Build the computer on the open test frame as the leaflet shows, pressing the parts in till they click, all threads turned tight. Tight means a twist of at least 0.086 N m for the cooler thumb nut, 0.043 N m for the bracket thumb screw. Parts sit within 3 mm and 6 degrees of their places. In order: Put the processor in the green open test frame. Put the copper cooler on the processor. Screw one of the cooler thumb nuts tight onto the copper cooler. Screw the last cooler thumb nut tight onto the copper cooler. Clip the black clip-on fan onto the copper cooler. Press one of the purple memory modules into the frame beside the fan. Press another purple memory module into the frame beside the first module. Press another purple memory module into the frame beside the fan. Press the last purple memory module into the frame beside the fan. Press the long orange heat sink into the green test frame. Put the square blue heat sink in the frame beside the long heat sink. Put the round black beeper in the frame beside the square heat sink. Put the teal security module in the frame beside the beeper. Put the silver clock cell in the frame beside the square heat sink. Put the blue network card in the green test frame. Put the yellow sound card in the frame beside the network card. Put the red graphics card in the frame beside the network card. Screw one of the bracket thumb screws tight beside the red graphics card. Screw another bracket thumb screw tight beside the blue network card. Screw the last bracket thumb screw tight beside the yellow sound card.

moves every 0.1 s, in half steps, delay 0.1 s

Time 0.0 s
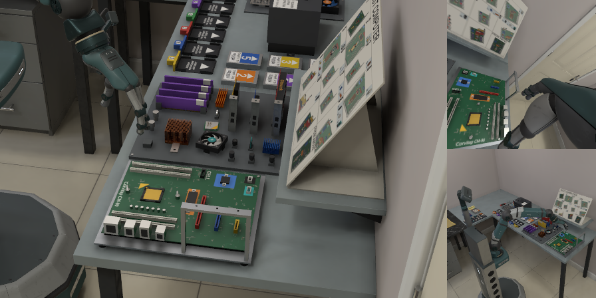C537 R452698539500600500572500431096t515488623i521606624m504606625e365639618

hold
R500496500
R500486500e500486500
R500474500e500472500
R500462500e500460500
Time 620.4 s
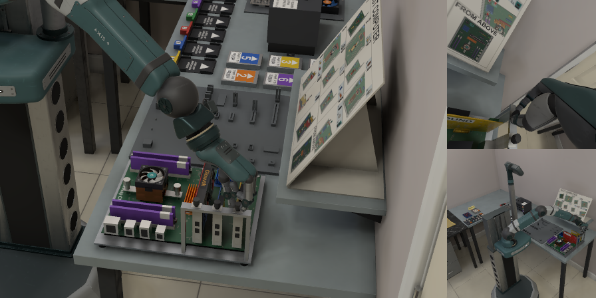C537 R509724504507600495581491442004t515532625i516558625m506545570e414636566

Rt497497499i502503499
Rt492500500i507500500
Rt489504500i510497500
Rt490506500i509495500
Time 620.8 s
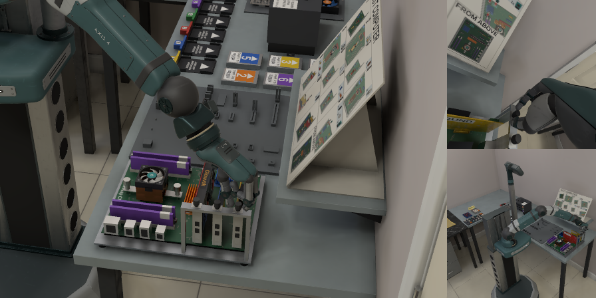C537 R509724504507600495581491442008t510530625i521560625m506545570e414636566

Rt496507499i503493499
Rt504509499i498491498
Rt509511499i495489497
Rt510507500i495492498
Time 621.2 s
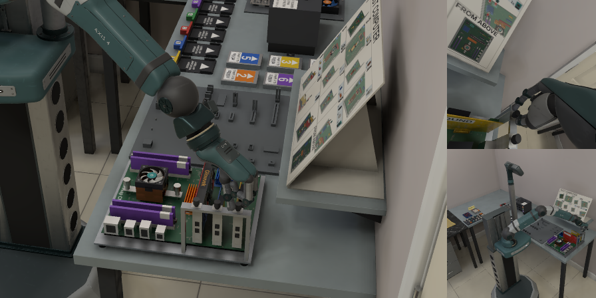C537 R509724504507600495581491442000t506538624i526552624m506545570e414636566

hold
Rt509507498
Rt509508497i497492496
Rt509509497i497492496
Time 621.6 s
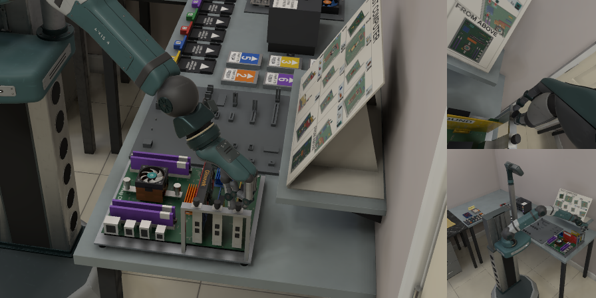C537 R509723504507600495581491442000t508537625i523554626m506545570e414636566

Rt509509497i496491496
Rt509510497
Rt508511496i498490496
Rt508512496
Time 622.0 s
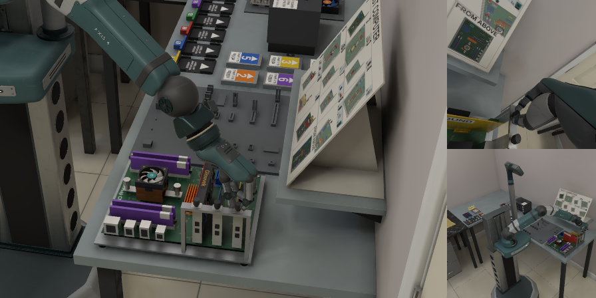C537 R509724504507600495581491442001t512534625i517556626m506545570e414636566

Rt504512496
Rt503506498i501494498
Rt502498499i500502499
Rt502495500i500505500
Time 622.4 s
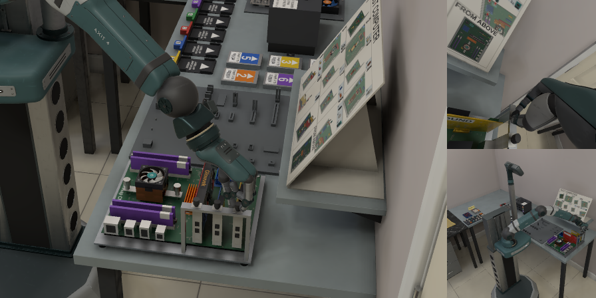C537 R509724503507600495581491442002t514534625i516557625m506545570e414636566

hold
Rt500498500
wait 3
Rt499501500i499502500m500500502
hold
Rt500502500i500498500m500499504
